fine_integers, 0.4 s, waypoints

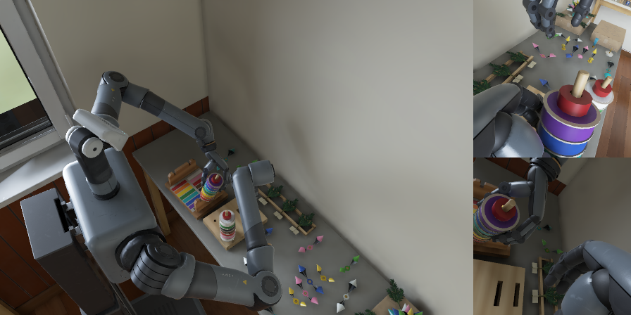R 507 28 267, 0 -14 -99, 35 93 -13, 43, tips 16 17 123, 26 76 125, 6 77 124, -15 77 121. L 406 165 193, -60 -39 -70, -75 59 31, 51, tips 18 -12 124, 26 -79 125, 6 -80 125, -15 -71 120. Camera 68 -662 1479, 29 55 -78, 88 -48 -1
50710,2800,26747,5464,30613,-2137,4310,1636,1684,12303,2618,7591,12453,560,7697,12417,-1525,7677,12100,40605,16465,19256,11493,-20430,691,5100,1824,-1221,12363,2648,-7908,12463,560,-8033,12493,-1476,-7118,12034

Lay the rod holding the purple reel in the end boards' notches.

50632,2728,26724,5468,30609,-2135,4292,1567,1675,12299,2643,7596,12452,560,7743,12411,-1519,7602,12096,41749,20303,18349,13715,-20597,-2384,3459,2374,-5432,11161,2452,-5348,11868,560,-6532,12127,-1460,-7131,12103
